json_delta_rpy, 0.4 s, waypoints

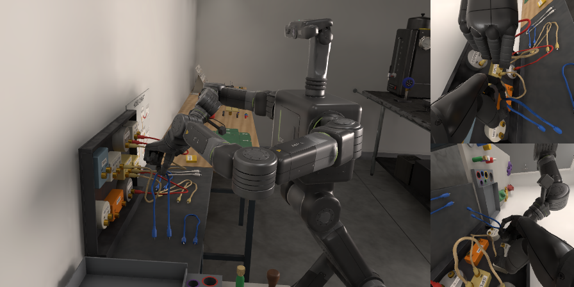R 434 -105 1094, 72 -6 -69, 9 100 0, 10, tips 18 29 106, 18 65 108, 6 43 74, -10 41 66, -21 39 59. L 492 -25 1053, 30 -1 -95, -32 94 -11, 0, tips 19 -38 107, 23 -52 108, 7 -45 63, -10 -43 56, -22 -42 51. Base. Camera 586 1119 1513, -23 -93 -29, -97 22 4

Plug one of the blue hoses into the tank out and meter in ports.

{"right": {"position": {"x": -0.1, "y": 0.1, "z": 0.0}, "grip": 0.11, "thumb": {"thumb_x": -0.1, "thumb_y": 0.2, "thumb_z": 0.0}, "index": {"index_x": -0.1, "index_y": 0.0, "index_z": -0.1}, "middle": {"middle_x": 0.0, "middle_y": 0.0, "middle_z": 0.1}, "ring": {"ring_x": 0.0, "ring_y": 0.0, "ring_z": 0.2}, "little": {"little_x": 0.0, "little_y": 0.4, "little_z": -0.8}}, "left": {"position": {"x": -0.6, "y": 0.7, "z": -1.1}, "thumb": {"thumb_x": 0.0, "thumb_y": -8.9, "thumb_z": -4.9}, "index": {"index_x": -2.3, "index_y": 7.5, "index_z": -5.0}, "middle": {"middle_x": 0.0, "middle_y": 0.3, "middle_z": 0.6}, "ring": {"ring_x": -0.2, "ring_y": -0.4, "ring_z": -0.3}, "little": {"little_x": 0.7, "little_y": 0.1, "little_z": -0.3}}}
